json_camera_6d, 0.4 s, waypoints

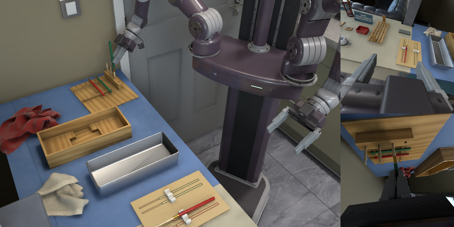R -265 -251 1578, -53 85 4, 70 47 -55, 8. L 336 74 984, -74 67 -7, -56 -55 62, 94. Base. Camera 971, 0 -76 -65
{"right": {"position": [-0.265, -0.251, 1.578], "rotation": [0.481, 0.263, 0.837, 0.696, 0.466, -0.546], "gripper": 0.008}, "left": {"position": [0.336, 0.074, 0.984], "rotation": [-0.381, -0.496, -0.780, -0.557, -0.550, 0.622], "gripper": 0.094}, "base": [0.000, 0.000, 0.000]}

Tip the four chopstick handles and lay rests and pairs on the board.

{"right": {"position": [-0.263, -0.280, 1.535], "rotation": [0.490, 0.250, 0.835, 0.697, 0.463, -0.548], "gripper": 0.000}, "left": {"position": [0.334, 0.073, 0.984], "rotation": [-0.382, -0.495, -0.780, -0.557, -0.550, 0.622], "gripper": 0.094}, "base": [0.000, 0.000, 0.000]}
